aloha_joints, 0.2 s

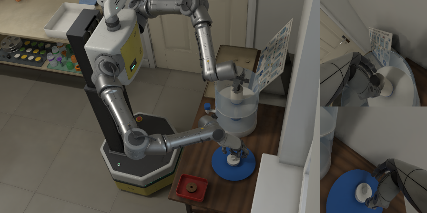R joints 58 63 -63 89 -126 52 -132, 698 -294 850, 2 0 -100, 100 0 2, 65, tips 12 10 134, 25 91 135, 7 92 136, -11 44 72. L joints 120 10 -113 72 116 -94 154, 661 -43 1035, 1 -1 -100, -11 -99 0, 44, tips 14 -21 134, 25 -81 136, 7 -81 135, -11 -44 71. Torso joints 699. Base. Camera 866 -1249 2382, -30 57 -76, 94 32 -13
[2.087, 0.175, -1.964, 1.250, 2.022, -1.639, 2.696, 0.42, 0.014, -0.021, 0.134, 0.025, -0.081, 0.136, 0.007, -0.081, 0.135, -0.011, -0.044, 0.071, 1.010, 1.101, -1.103, 1.553, -2.197, 0.916, -2.305, 0.63, 0.012, 0.010, 0.134, 0.025, 0.091, 0.135, 0.007, 0.092, 0.136, -0.011, 0.044, 0.072, 0.699, 0.000, 0.000, 0.000]

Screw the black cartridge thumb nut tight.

[2.051, 0.113, -1.955, 1.075, 2.130, -1.763, 2.805, 0.42, 0.014, -0.021, 0.134, 0.025, -0.081, 0.136, 0.007, -0.080, 0.135, -0.011, -0.044, 0.070, 1.011, 1.101, -1.102, 1.555, -2.198, 0.918, -2.303, 0.63, 0.012, 0.010, 0.134, 0.025, 0.091, 0.135, 0.007, 0.092, 0.136, -0.011, 0.044, 0.072, 0.699, 0.000, 0.000, 0.000]
